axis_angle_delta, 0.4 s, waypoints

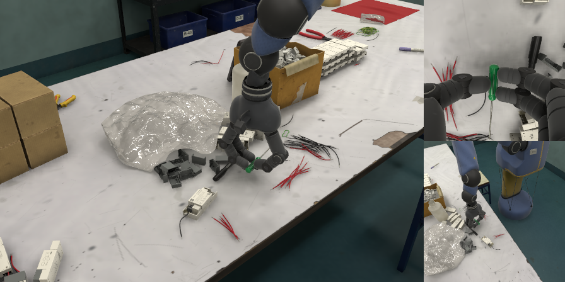R 446 -758 27, 1 -1 -100, 28 -96 1, 6, tips 0 -16 158, 15 13 159, -15 13 160. Camera 1023 -215 612, -54 -64 -55, -76 65 -1

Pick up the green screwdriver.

position: 0.1 0.0 1.4; rotation: 0.99 -0.16 -0.01 0.5; gripper: 0.0; thumb: 0.0 0.6 -0.3; index: 0.0 -0.4 -0.1; middle: 0.0 -0.4 -0.2
